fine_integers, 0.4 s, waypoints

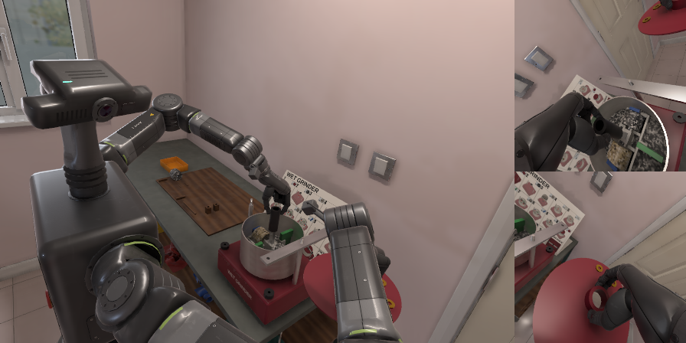R 425 -326 342, 0 0 -100, 100 1 0, 41, tips 16 17 125, 24 73 126, 6 74 125, -10 43 56, -22 42 51. L 493 10 307, 0 -1 -100, -83 56 0, 15, tips 15 -26 124, 15 -67 125, 7 -44 65, -10 -41 57, -22 -41 52. Base. Camera -61 -550 812, 58 70 -43, 79 -60 8
42452,-32576,34217,22138,22285,-50,4133,1574,1721,12451,2377,7308,12555,634,7401,12539,-1024,4277,5605,-2187,4189,5070,49287,1008,30748,14670,-27723,64,1454,1509,-2636,12415,1508,-6746,12545,652,-4433,6458,-960,-4089,5707,-2154,-4100,5170,0,0,0

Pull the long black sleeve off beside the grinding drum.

42430,-32570,34273,22131,22279,-60,2688,1880,4721,11648,2194,5833,12233,584,5934,12117,-1064,4319,5612,-2154,4208,5035,51065,3161,37987,14648,-27720,34,58,1551,-3641,12211,1698,-5722,12332,652,-4533,6258,-1055,-4329,5628,-2140,-4157,5060,0,1,-1
